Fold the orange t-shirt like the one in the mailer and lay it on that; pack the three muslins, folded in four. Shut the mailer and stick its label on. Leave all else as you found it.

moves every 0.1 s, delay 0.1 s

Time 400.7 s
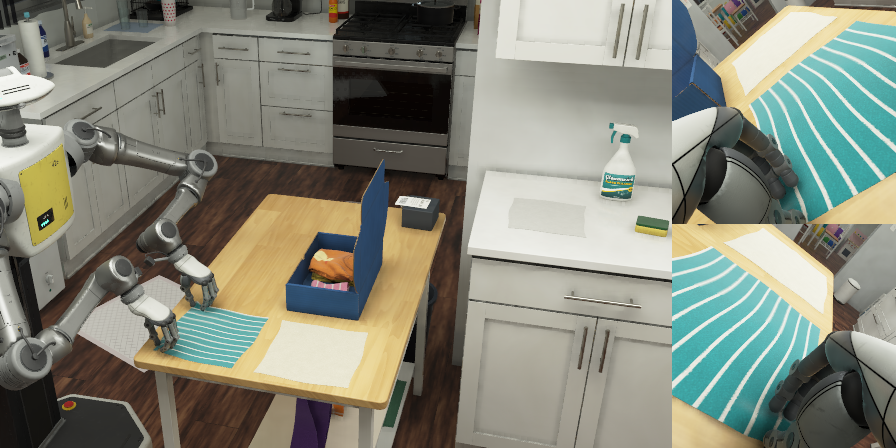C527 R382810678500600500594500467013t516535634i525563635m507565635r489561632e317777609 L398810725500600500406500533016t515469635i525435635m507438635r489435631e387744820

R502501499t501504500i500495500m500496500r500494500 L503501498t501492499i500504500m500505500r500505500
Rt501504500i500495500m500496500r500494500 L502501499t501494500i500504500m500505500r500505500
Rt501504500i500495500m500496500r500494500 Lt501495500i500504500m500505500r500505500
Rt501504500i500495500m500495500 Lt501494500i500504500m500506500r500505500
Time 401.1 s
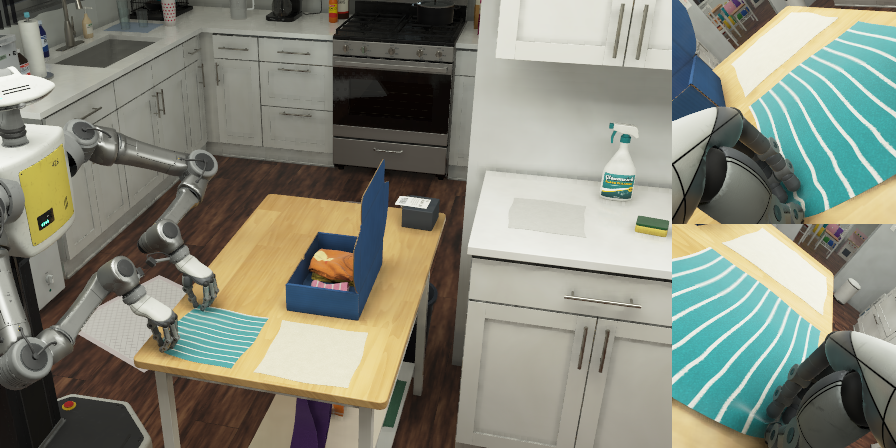C527 R383810677500600500594500467004t517539634i525558636m507561635r489555632e318776609 L399810725500600500406500533007t516464635i525439635m507443636r489441631e387743820

Rt501504500i500494499m500495500 Lt501493499i500505500m500505499r500505500
Rt501505500m500495500 Lt501492499i500505500m500504499r500505500
Rt500501500m500497500 Lt501493500i500505500r500504500
Rt501506498i499495498m499498499 Li500505499
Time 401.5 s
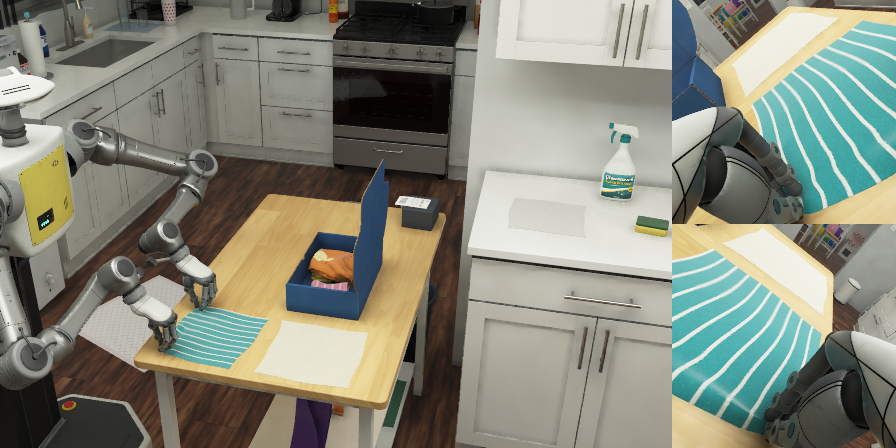C527 R383810677500600500594500467000t517540635i525554636m507557636r489552632e318776609 L399810725500600500406500533000t517460635i525444636m507447636r489447631e387743820

Rt501512496i498493497m499496498 Lt501494498i499503499m499503499
Rt502514496i498492497 Lt501488496i499506498m499505498
Rt501513496 Lt502485495i498507498m499506498
Rt501513496 Lt502485495
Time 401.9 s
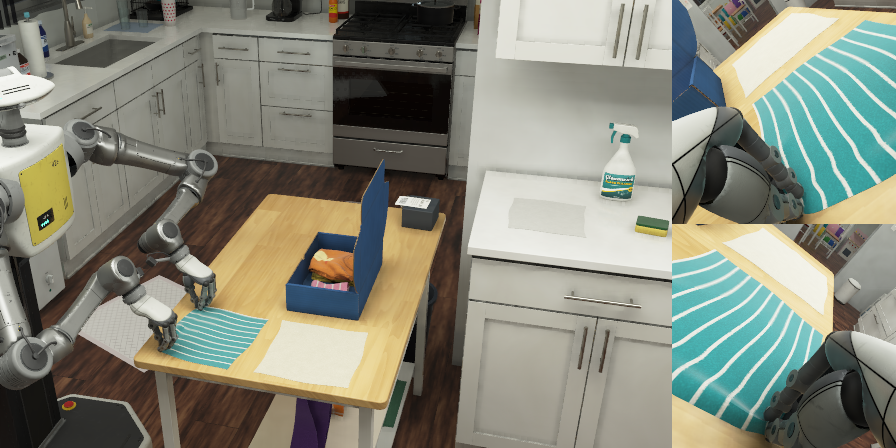C527 R383810677500600500594500467000t517541635i526553636m506557635r489552632e318776609 L399810725500600500406500533000t517459635i525447635m507447636r489449631e387743820

Rt501513496 Lt502486496
Rt501513496 Lt502487495
R500501500t501513496 L500501501t502487496
R501497499t501513496 L501498501t502487495
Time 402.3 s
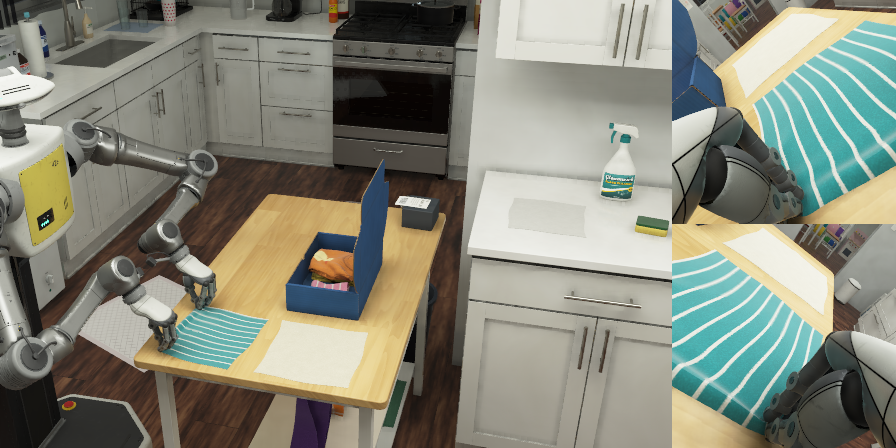C527 R383810677500600500594500467000t517541635i526553635m506556636r489552632e318776609 L400810725500600500406500533000t517458635i524449635m506447636r489449631e387743820

R502492498t501513496 L502493500t502487496
R503489498t501512496e507493496 L503489499t501487496m500505497
R503488498t501512496 L503488499t501487496
R503488498t501512496 L503488499t501488496
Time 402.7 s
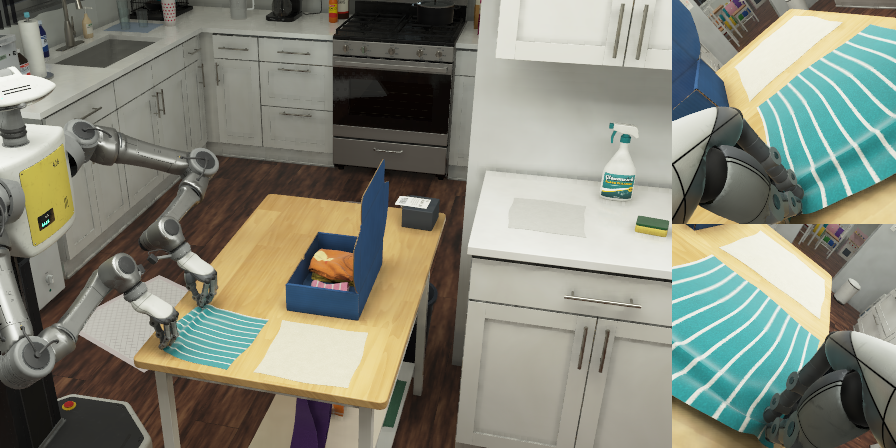C527 R384807677500600500594500467000t517541635i526553635m506554635r489552632e320774608 L401807724500600500405500533000t517456635i524448635m507447637r489449631e388741820

R502488498t501512496 L502488499t501488496
R501492499t501512496 L501492500t501488496e504492499
R500497500t501512496 Lt501488496
Rt501512496 Lt501488496
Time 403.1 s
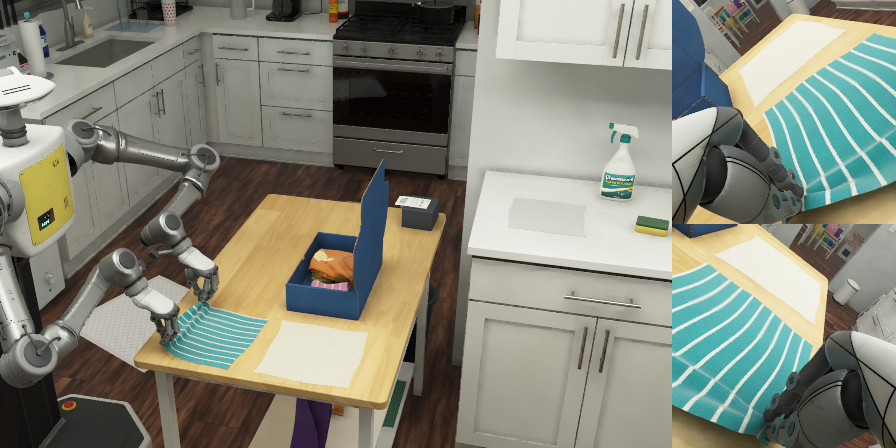C527 R385804676500600500594500467000t517541635i526553635m506554635r489552632e321774608 L402804724501600500406500533000t517456635i525447635m507447637r489449631e389739820

Rt501512496 Lt501488496
Rt501512496 Lt501489496
Rt501512496 Lt501489496
Rt501512496 Lt501489496
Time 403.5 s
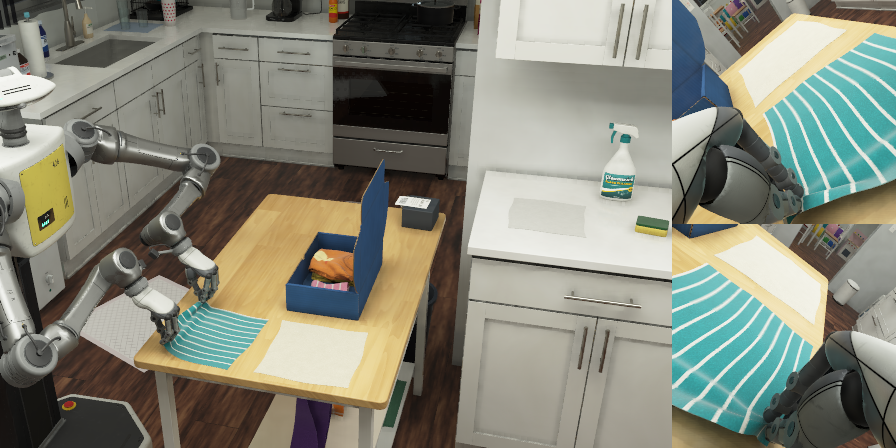C527 R385804676500600500594500467000t517541635i526553635m506554635r489552632e321774608 L402804724500600500406500533000t517456635i525446635m507447636r489449631e389739820

R500500501t501512496 Lt501489496
Rt501512496 Lt501489496
Rt501512496 Lt501489496
Rt501512496 Lt501489496
Rt501512496 Lt501489496
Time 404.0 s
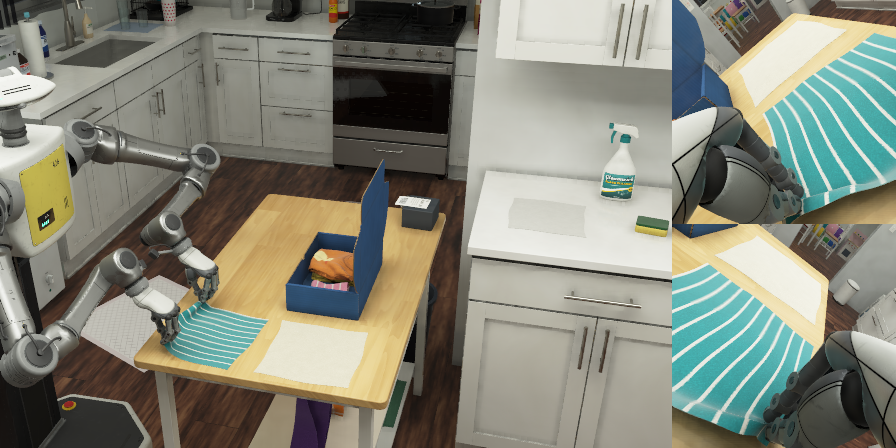C527 R385804676500600500594500467000t517541635i526553635m506554635r489552632e321774608 L402804724500600500406500533000t518456634i525446635m507447636r489449631e389739820

Rt501512496 Lt501489497
Rt501512496 Lt501489497
Rt501512496 Lt501489497
Rt501512496 Lt501489496
Rt501512496 Lt501489496
Rt501512496 Lt501489496
Rt501512496 Lt501489496
R499499500t501512496 Lt501489496
R501496500t501512496 L501496499t501489496
R503493499500500499500t501512496 L504493498t501489496
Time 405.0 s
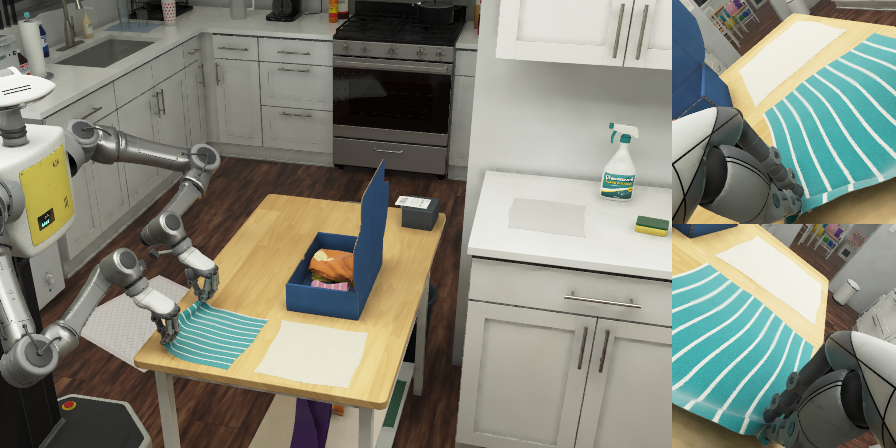C527 R385804676500600500594500467000t517541635i526553635m506554635r489552632e322774608 L402804724500600500406500533000t518455635i525446636m507447636r489449631e389738820

R507489497500500498500t501512496 L508489497499500499500t501489496
R510488496499500498500t501512496 L510487496499500498500t501489496
R513488495499500498500t501512496 L512488496499500497500t501489497
R515490495499500497500t501512496 L515490495499500496500t501489497
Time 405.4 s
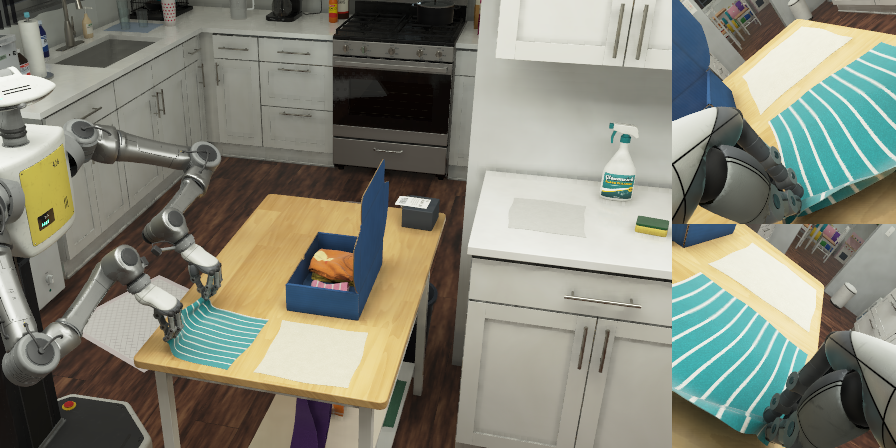C527 R390799675502600499594497467000t517541635i526553635m506554635r489552632e324771608 L407799722503600499406503533000t517456635i525446636m507448636r489449631e391736819

R516492494499500495500t501512496 L517493494498500496500t501489496
R517494494498500494500t501512496e506492496 L517494493498500495500t501489496e503497496
R518497494498500495500t501512496e506492496 L517496494498500495500t501489496e503498495
R518499494498500495500t501512496e505494497 L517499494498500495500t501489496e502500495
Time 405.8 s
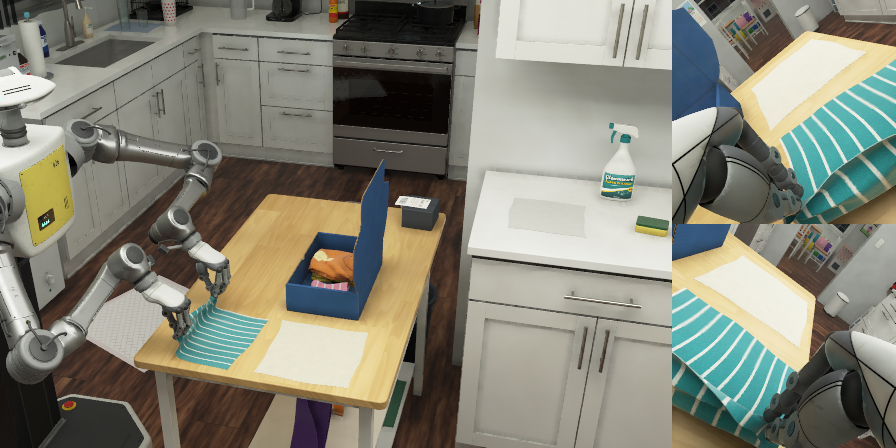C527 R397797672508600497594491467000t517541635i526553635m506554635r489552632e327769607 L414797720508600497406509533000t517455635i525446636m507448636r489449631e392734818

R518500493498500495500t501512496 L518501494498500494500t501489496
R518501493499500494500t501512496 L518501494498500494500t501489496
R517503494499500493500t501512496 L517503494498500494500t501489496
R516505494498500493500t501512496 L517505493497500493500t501489496
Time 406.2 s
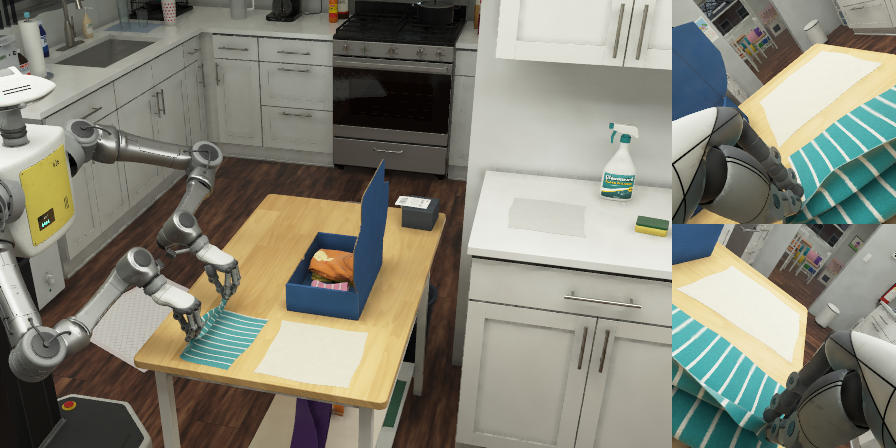C527 R406797669516599495593484468000t517541635i526553635m506554635r489552632e328768606 L422797717516599495407517532000t518456635i525446636m507448636r489449631e392736816

R516507494497500493500t501512496 L516507494497500493500t501489496
R515508494497500492500t501512496 L515509495497500493500t501489496
R513510496498500492500t501512496 L513510496498500493500t501489496e498510495
R510512497498500493500t501513496 L511511496498500493500t501489496e498510494
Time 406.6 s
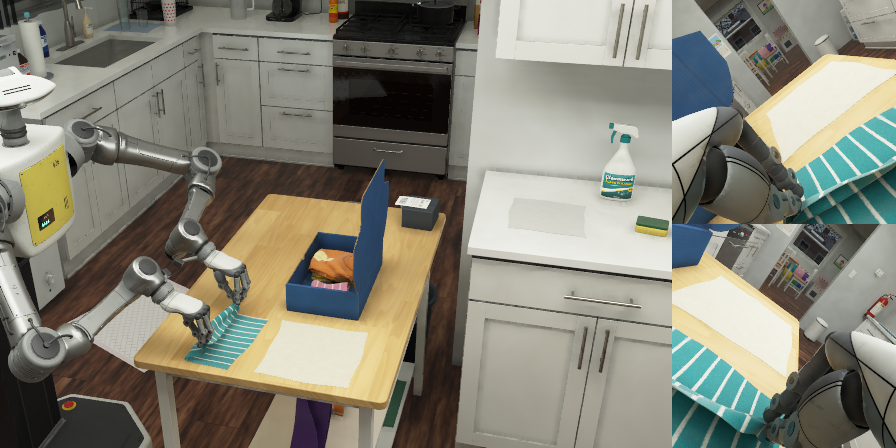C527 R413801667525596491591473468000t517541635i526553635m506554635r489552632e327769607 L430801714525596491409527531000t517456634i525446636m507448636r489449631e391741814

R507511497499500495500t501513496 L508511498498500494500t501489497
R505509498499500496500t501513496 L505509499498500496500t501489497
R502505499t501513496m500498499 L502505499t501489496
Rt501513496 Lt501489496
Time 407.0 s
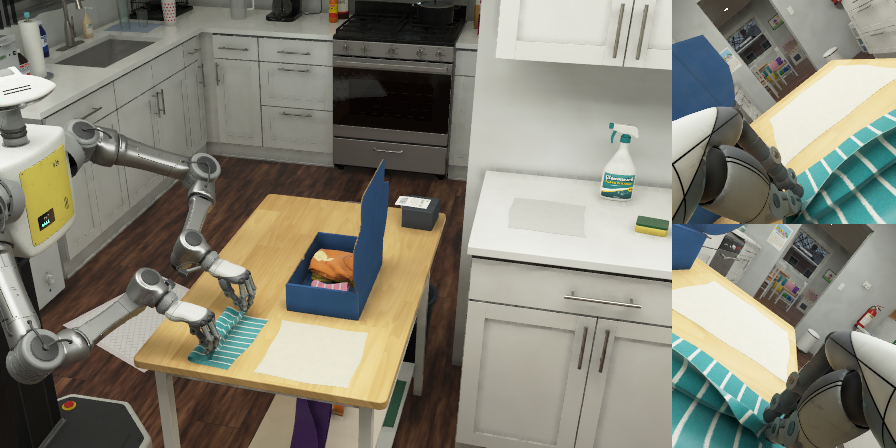C527 R417805666532594489589466469000t517541635i526553635m506554635r489552632e326770607 L433805713532594489411534531000t517455635i525446636m507448636r489449631e389745813

Rt501513496 Lt501489496
Rt501513496 Lt501489496
Rt501513496 Lt501489496
Rt501513496 Lt501489496
R500500500t501513496 L500499500t501489496
R500501498t501513496e502497499 L501501497t501489496
R500503497500501500500t501513496e502498499 L503503495500501499500t501489496
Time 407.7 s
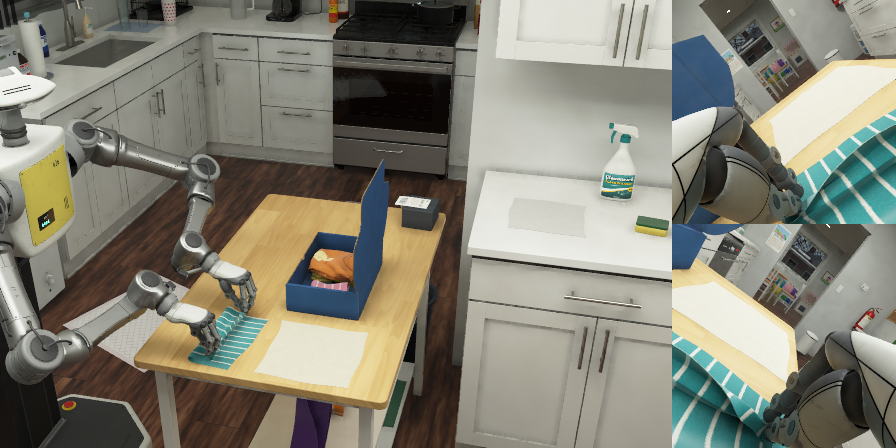C527 R417806665532594489589466469000t517542635i526553635m506554635r489552632e326770607 L434805713532594489411534531000t518456634i525446636m507448636r489449631e390745812

R501503495500502500500t501513496 L504503494500502499500t501489497
R501504495t501513496 L504503494500502500500t501489497
R500503496500502500500t501513496 L504503494t501489496
R500503497t501513496 L502503494500501500500t501489496
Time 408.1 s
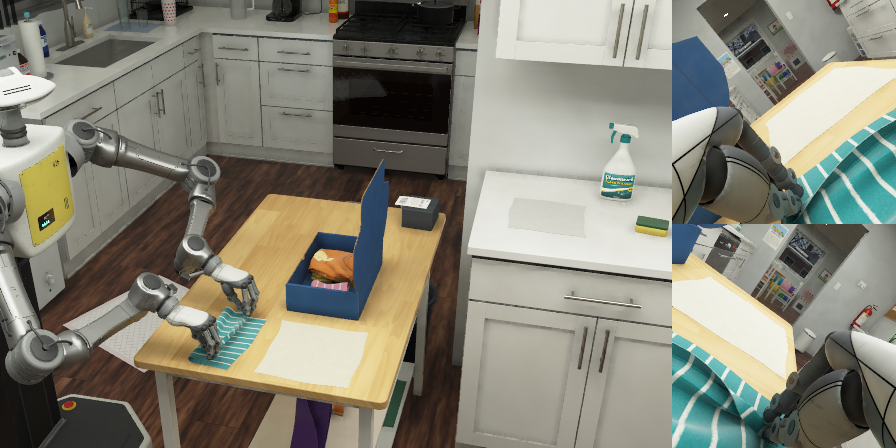C527 R417807663532594488588466467000t517542635i526553635m506554635r489552632e325770607 L436807711532594488412534533000t517455635i525446636m507448636r489449631e390746810

Rt501513496 Lt501489496
Rt501513496 Lt501490497
Rt501513496 Lt501490497
Rt501513496 Lt501489496
R500499500t501512496i498494497 L501499500t501491497i499506498m499502499r500499500
R503499498t500505498i499501500m500504500r500506500 L504499499t500498498i500499499m500495500r500493501
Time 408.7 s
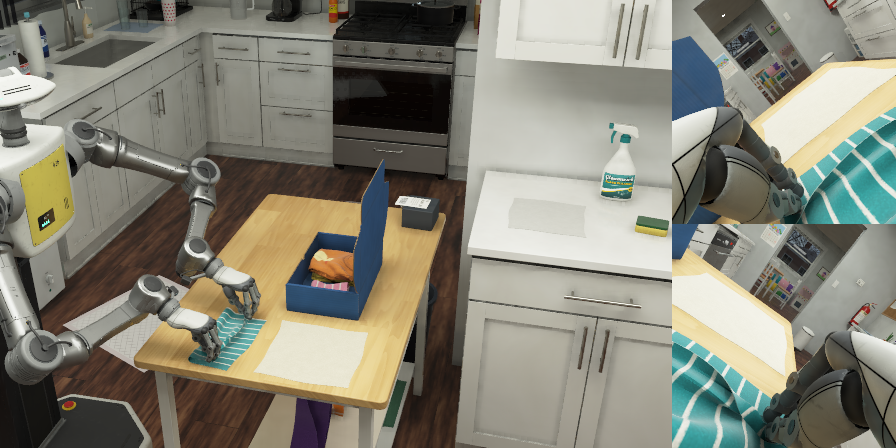C527 R418808663532594488588466466000t517542635i526553635m506554635r489552632e325770607 L436808709532594488412534533000t518455635i525446636m507449635r489449631e390746809

R506499497t499495499i500511501m500512501r500513500 L507498497t498509500i500491501m500489501r500486501
R507498497t498489500i499512500m500514501r500516500 L508498497t498513500i500485500m500485501r500484500
R506498498t498488500i500517500 L508499497t498511500i501486501m500487500
R506499498t499493500i499508499m500505500r500506500 L507499497i500488500m500491500r500494499e503496495
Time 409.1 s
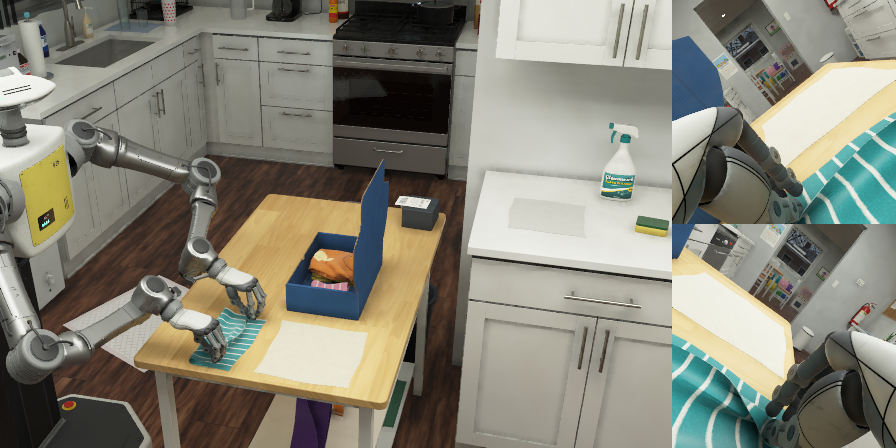C527 R420808662532594488588466466014t516535634i525565636m506567636r489566632e327769607 L440808708532594488412534533012t516465634i525437637m506436636r489433632e391746808

R506499498t500498500 L507498497i500496499
R507498497 L508498497r500499500
R507498497i500499500 L508499497
R507498497 L508499497
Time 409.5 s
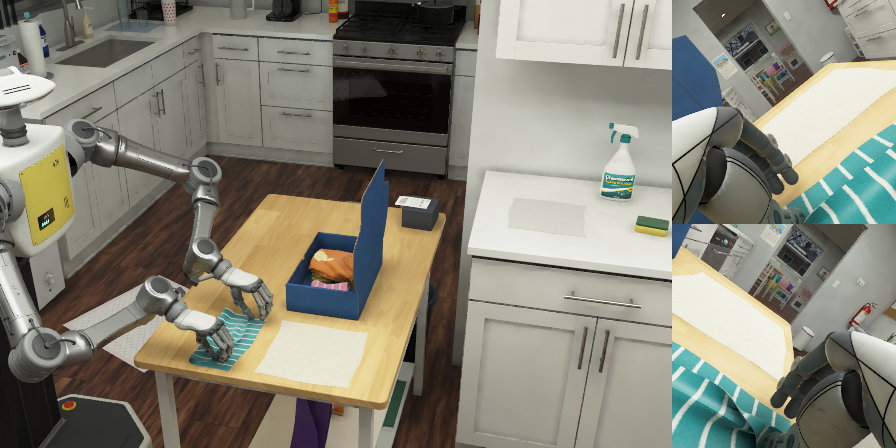C527 R423808660531594488588466466023t515531634i525570635m506570636r489570632e328769607 L443808707532594488412534533022t515468634i525431636m506430636r489430631e392745806

R505499498 L506498498
R502499499 L503498499
R500499500
hold
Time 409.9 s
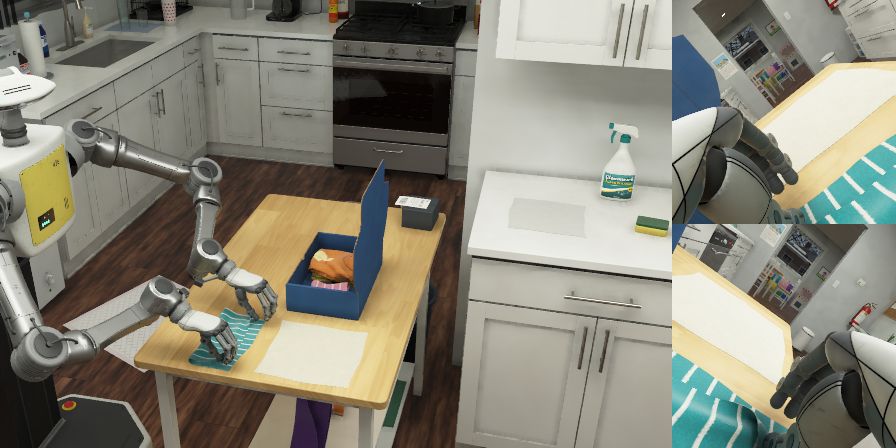C527 R426808660532594488588466466022t515531634i525570635m506570636r489570632e328768608 L446807706532594488412534533022t515469634i525431636m506430636r489430631e392744805

hold
R500492500501500501500e506494498 L500492500500500501500
R501485500501500502500 L501485500501501502500
R502481500501500502500 L502481500501500503500
R502481500501500503500 L502482500501500503500e508482498
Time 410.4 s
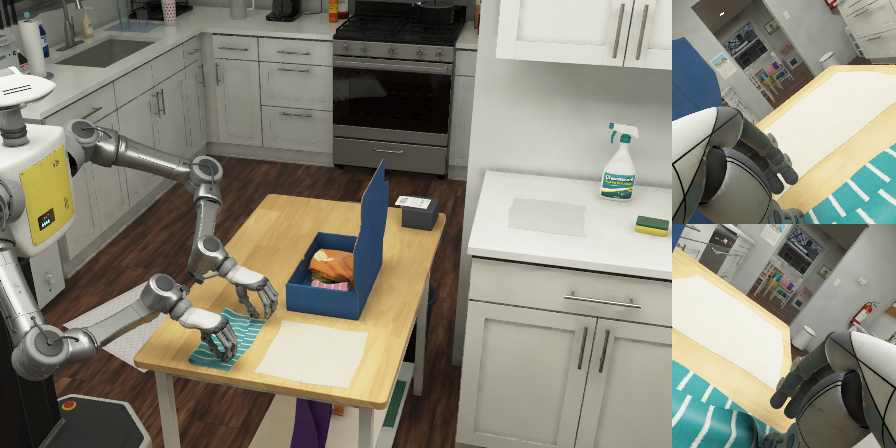C527 R426804660530595489588468466022t515531634i525570635m506570636r489570632e331766606 L446804706530595489412532534022t515469634i525431636m506430636r489430631e394741805

R502481500501500503500 L502481499501500503500
R502482499501500503500 L501482499501500503500
R501488499 L500489500
L500495500
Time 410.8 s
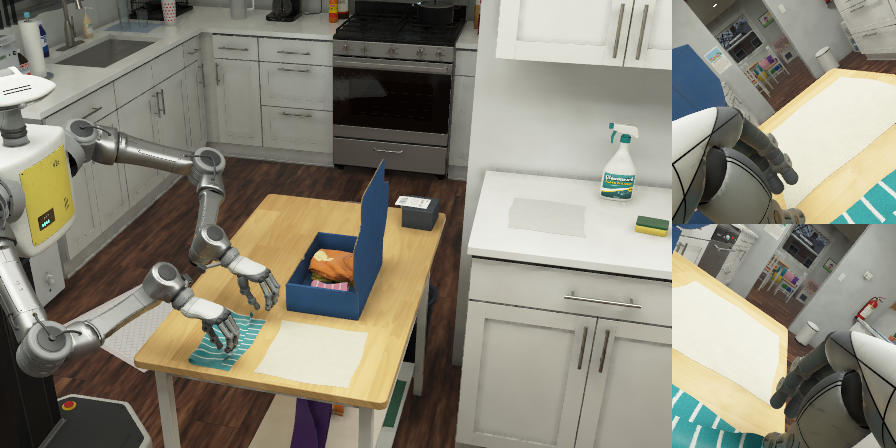C527 R427797659526596490590472466022t515531634i525570635m506570636r489570632e333762605 L447797705526596490410528534022t515469634i525431636m506430636r489430631e396734805

R499499501
hold
hold
hold
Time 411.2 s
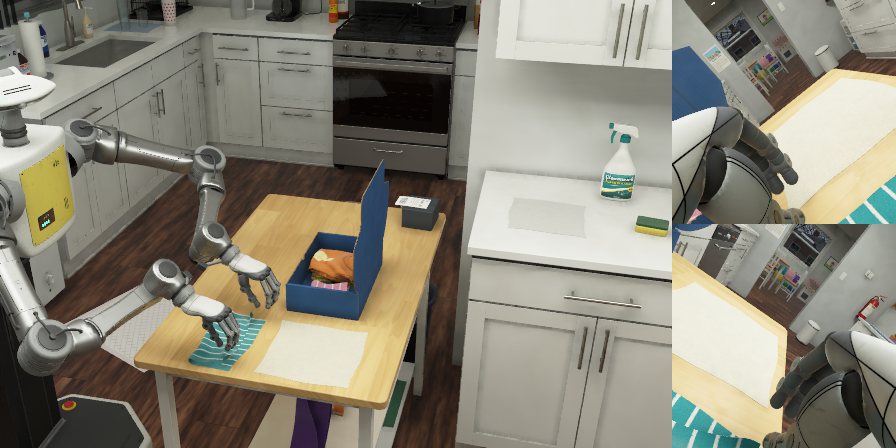C527 R427796659526596490590472466022t515531634i525570635m506570636r489570632e333763606 L447797705526596490410528534022t515469634i525431636m506430636r489430631e396734805

R498499501500500502500t500498500i500502500m500502500r500502500 L495499504501500502500t500502500i500498500m500498500r500498500
R498500503501500503500t500497500i500503500m500503500r500503500 L491500507501500503500t500503500i500497500m500497500r500497500
R498501504502500505500 L487502509502500505500
R498503505502500506500 L485504511503500506500
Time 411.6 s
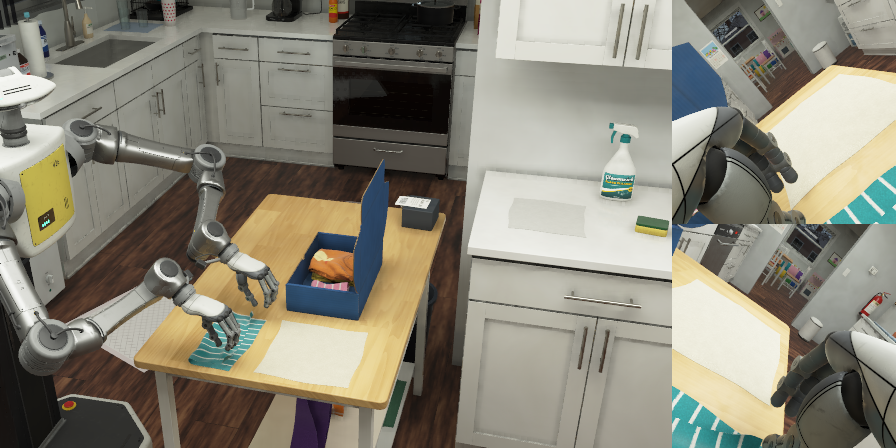C527 R427797660522597492591477465027t515529634i525572635m506573636r489572632e334762606 L444797708522597492409523535027t515471634i525428636m507427636r489427631e396734807

R498505504503500507500e507496502 L486505511503500507500
R498507504503500508500 L487508510503500508500
R497509502502500506500 L490511507502500507500e501496500
R497511501502500504500 L492512505502500504500
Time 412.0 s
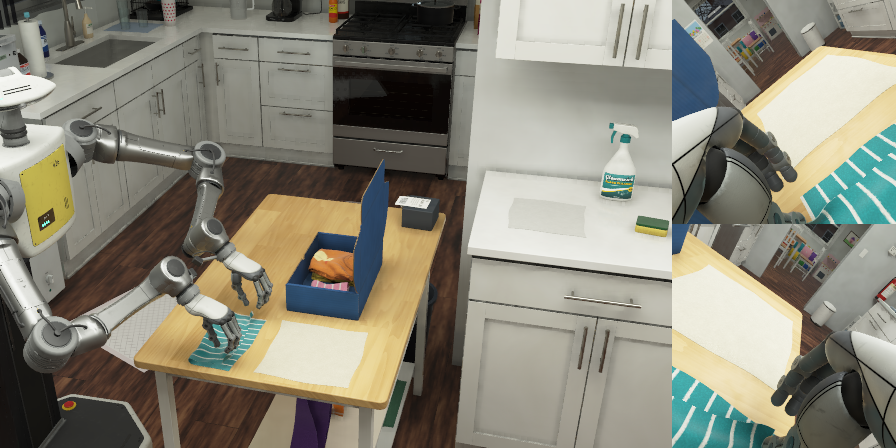C527 R426800662512599495593488464028t515528634i525572635m506573636r489573632e336761607 L438801712512599495407513535028t515471634i525428636m507427636r489427631e396732809

R497515501 L495514503501500502500
R497516501 L496515502
R498515501 L497514502
R498512500 L498511501
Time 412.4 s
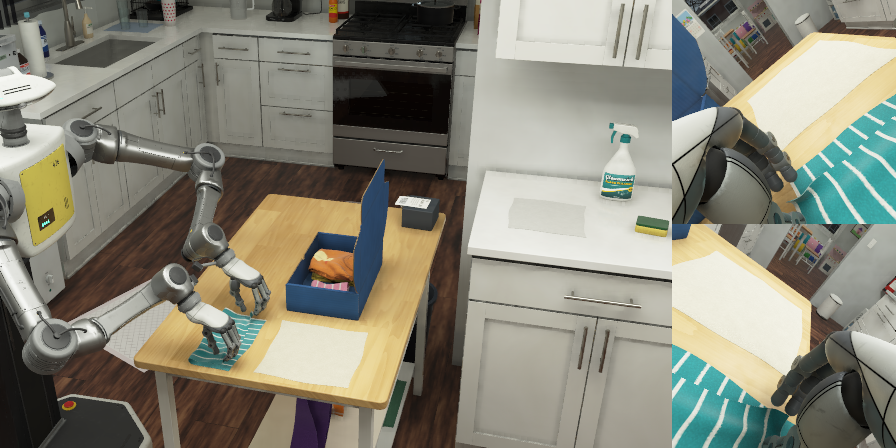C527 R425807662510599497593490464028t515528634i525572635m506573636r489573632e335764608 L437807713510599496407511535028t515471634i525428636m507427636r489427631e395735809

R498507500
L499501500
hold
hold
hold
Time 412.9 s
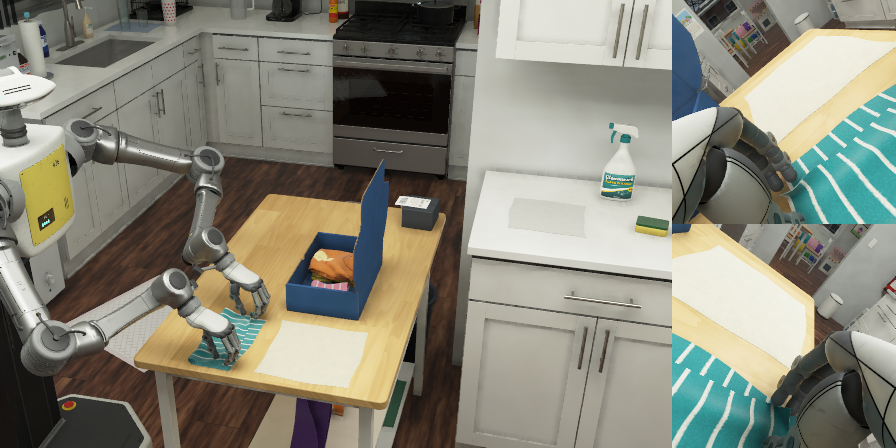C527 R425809662510599497593490464028t515528634i525572635m506573636r489573632e334765609 L437809713510599496407511535028t515471634i525428636m507427636r489427631e394736809

hold
R500498500
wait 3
Rt501505500i500497500m500496500r500496500 Lt501496500i500504500m500504500r500504500
Rt501506500i500496500m500494500r500494500 Lt501494500i500506500m500506500r500505500
Rt501506500i500496500m500494500r500494500 L500500500i500506500m500506500r500505500
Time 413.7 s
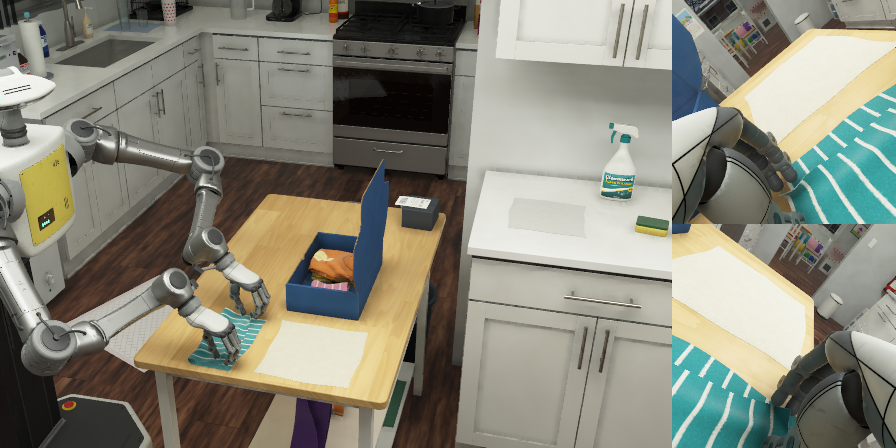C527 R425809662510599497593490464024t515531634i525571635m506571636r489570632e334765609 L437809713510599496407511535024t515469634i525430636m507429636r489429631e394736809

Rt501505500i500496500m500494500r500494500 Lt501496500i500506500m500506500r500505500
Rt501505500i500496500m500494500r500494500 Lt501496500i500506500m500506500r500505500
Rt501505500i500495500m500494500r500494500 Li500506499m500506499r500505500
Rt501505500i500495500m500494499r500494500 Lt501496500i500506499m500506499r500505500
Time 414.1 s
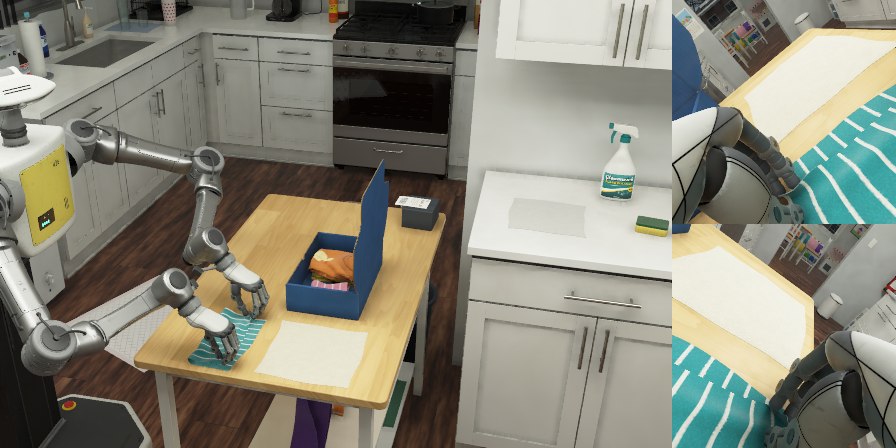C527 R425809662510599497593490464009t517539634i525565635m506562636r489562632e334765609 L437809713510599496407511535008t516463634i525439635m507438636r489436631e394737809

Rt501504500i500495500m500494499r500494500 Lt501496500i500505500m500505500r500505500
Rt501504500i500495500m500495500r500494499 Lt501496500i500504500m500505500r500505500
Rt501504500i500495500m500496500r500494499 Lt501496500i500505500m500505500r500505500
R500500500t501504500i500495500m500495500 Lt501496501i500505500m500505500r500505500
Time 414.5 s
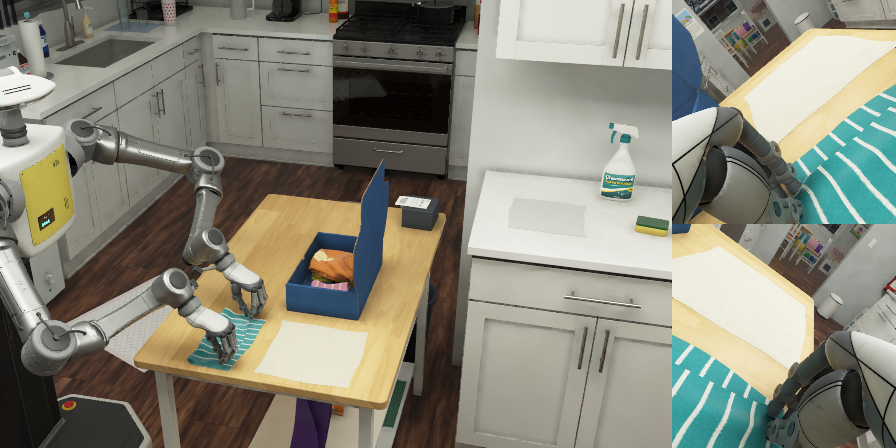C527 R425809662510599497593490464000t517543635i525559636m506556635r489555631e334765609 L437809713510599496407511535000t517459634i525444635m507444635r489442632e394737809

Rt501505500i500494500m500495500 Lt501496500i499505499m500505500r500506500
R500500500t501506499i500494499 L500499501t501493499
Rt501505498i499497499m500497498 L500500501t501494499m500503499
Rt501511496i498495498m500496497 L500500500t501490497i499505498m499504497
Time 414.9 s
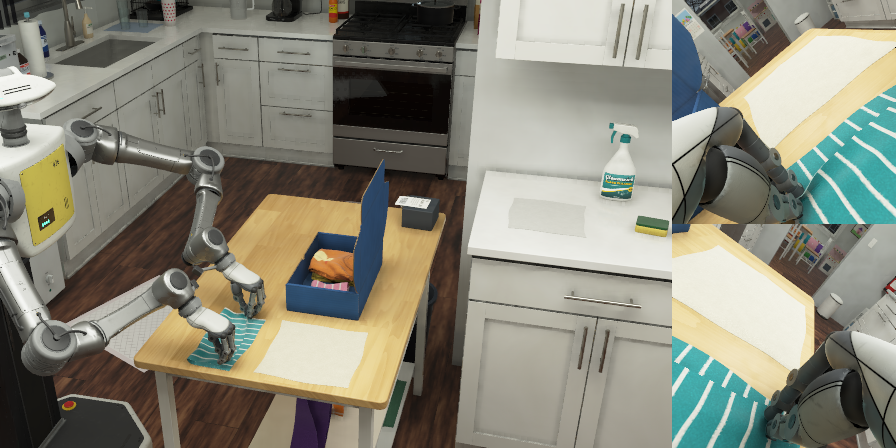C527 R425809662510599497593490464000t517544635i526554636m506554637r489552631e334765609 L437809713510599496407511535000t517459636i525447635m507446637r489448632e394737809

Rt502513496i498494498m500495497 Lt502486496i498507498m499505497
Rt501512497 Lt502486496
Rt501512497 Lt502487496
Rt501512496 Lt501488496
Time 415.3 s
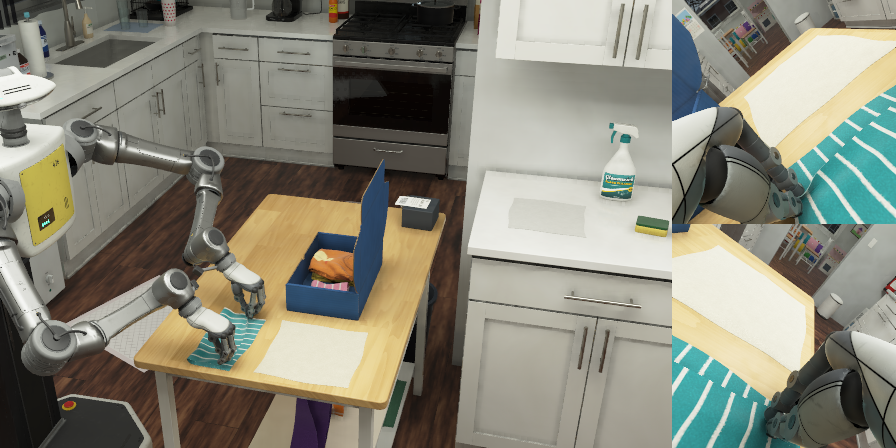C527 R425809662510599497593490464000t518545635i525555636m507554636r489552631e334765609 L437810713510599496407511535000t517456635i525446636m506449635r489449632e394737809

Rt501512496 Lt501489496
Rt501512496 Lt501489496
Rt501512496 Lt501489496
Rt501512496 Lt501489496
Rt501512496 Lt501489496
Rt501512496 Lt501489496
Rt501512496 Lt501489496
Rt501511496 Lt501489496
R498496501500500501500t501511496 L499496500t501489496
R497491501500500502500t501511496 L499491500501500501500
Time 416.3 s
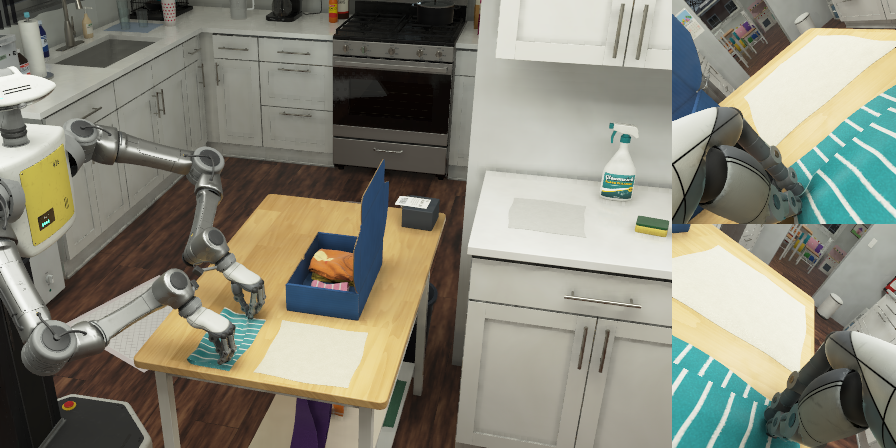C527 R425809662509600497593490464000t518545635i525555636m507554636r489552631e334765609 L437809713510599496407511535000t517456635i525446636m506450635r489449632e394737809

R496486500501500503500t501512496e506492496 L499486500501500503500t501489497e506485497
R495484500502500504500t501512497e507490495 L499483499502500504500t501489497
R496484499502500504500t501512497 L499483498502500505500t501489497
R498486499502500505500t501511496 L499486497502500505500t501489496
